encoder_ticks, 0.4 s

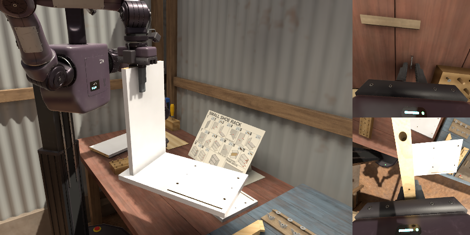R joints 163 37 -141 102 -85 51 58, 439 -265 549, 1 2 -100, 96 -26 0, 16. L joints 69 60 -125 108 -40 -25 -90, 299 278 17, 0 0 -100, -65 -76 0, 20. Torso joints 810. Base. Camera 754 -992 711, -25 92 -31, 97 26 1
3900,2464,445,3212,1086,2633,2708,16,2838,2730,623,3279,1591,1769,1020,20,810,0,0,2048

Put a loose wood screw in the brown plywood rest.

3858,2519,595,3407,1176,2575,3067,0,2886,2781,640,3350,1522,1765,1041,20,812,0,0,2048
